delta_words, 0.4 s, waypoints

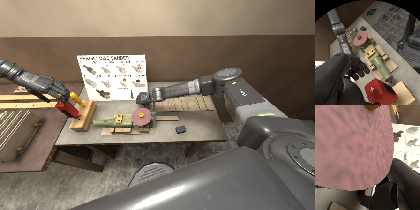R -90 617 458, 4 91 42, -100 0 9, 2, tips 15 34 124, 16 57 126, 7 44 69, -9 41 62, -21 40 56. L -451 389 306, 0 100 0, -100 0 5, 62, tips 15 -8 124, 21 -85 125, 4 -86 125, -12 -86 122, -28 -88 109. Base. Head -17 53. Camera 639, 0 81 59, 100 0 0

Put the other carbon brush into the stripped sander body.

R left 3 up 20 near 4 close 2t501504499i500495499m500500500r499501499l500501499 L close 1t500500500i500499500m500500500r500500500l500501500 B500500500
